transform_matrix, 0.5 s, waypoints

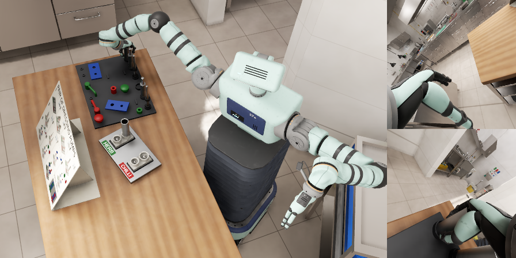R 70 -726 45, -5 1 -100, -98 17 5, 27, tips 13 18 105, 18 57 105, 3 58 105. L 417 374 266, 0 0 -100, -100 0 0, 81, tips 13 10 103, 18 -89 104, 3 -90 105. Base. Camera 1137 425 1544, -49 -33 -81, -62 78 6
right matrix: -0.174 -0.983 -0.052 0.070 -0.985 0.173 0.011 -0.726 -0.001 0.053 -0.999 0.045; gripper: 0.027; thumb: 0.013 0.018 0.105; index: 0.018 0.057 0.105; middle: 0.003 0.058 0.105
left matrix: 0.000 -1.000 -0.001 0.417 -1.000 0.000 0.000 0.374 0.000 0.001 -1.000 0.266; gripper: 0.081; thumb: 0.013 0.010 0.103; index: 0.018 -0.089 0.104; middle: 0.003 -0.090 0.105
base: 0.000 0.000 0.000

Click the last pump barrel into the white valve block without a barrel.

right matrix: -0.174 -0.983 -0.052 0.070 -0.985 0.173 0.011 -0.727 -0.002 0.053 -0.999 0.095; gripper: 0.009; thumb: 0.015 0.044 0.096; index: 0.017 0.040 0.100; middle: 0.004 0.048 0.102
left matrix: 0.000 -1.000 0.000 0.417 -1.000 0.000 0.000 0.374 0.000 0.000 -1.000 0.267
